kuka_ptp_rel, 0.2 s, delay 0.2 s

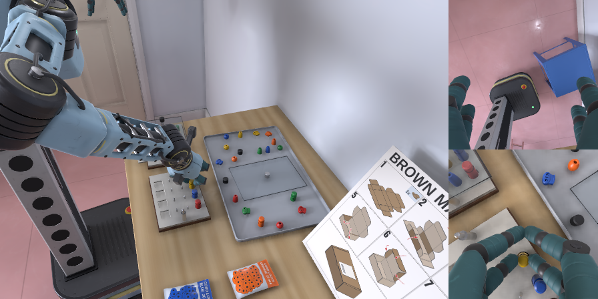R joints 68 106 -115 126 90 -23 49, 300 -341 49, 33 37 -87, 74 -67 0, 0, tips 19 -5 131, 19 8 131, -19 13 131, -19 -13 131. L joints 109 117 -97 125 -92 103 -14, 276 478 247, 0 0 -100, 93 -38 0, 112, tips 19 66 131, 19 -66 131, -19 -66 131, -19 66 131. Torso joints 729. Base. Camera 99 -921 660, 34 68 -65, 90 -45 1

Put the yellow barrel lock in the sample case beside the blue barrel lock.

R: SET_thumb({thumb_x 0.0, thumb_y -4.4, thumb_z 0.2})
R: SET_index({index_x 0.0, index_y 3.2, index_z 0.2})
R: SET_middle({middle_x 0.0, middle_y 3.1, middle_z 0.0})
R: SET_ring({ring_x 0.0, ring_y -3.1, ring_z -0.1})
